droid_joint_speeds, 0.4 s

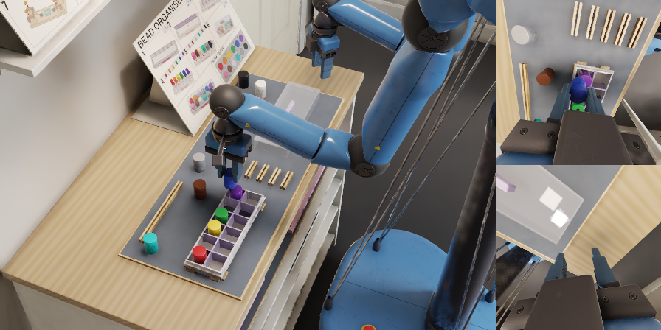R joints 0 -4 112 0 -108 -45, 404 -216 81, 0 0 -100, 70 -71 0, 46. L joints 9 6 105 0 -112 -98, 462 271 110, 0 -1 -100, -100 0 0, 29. Torso joints 763. Base. Camera -40 1305 1344, 28 -63 -72, -92 -40 -1

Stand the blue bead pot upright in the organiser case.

[0.00, 0.00, 0.00, 0.00, 0.00, 0.00, 0.51, 0.21, -0.04, 0.03, 0.00, 0.01, -0.21, 1.00, 0.000, 0.000, 0.000, 0.000]
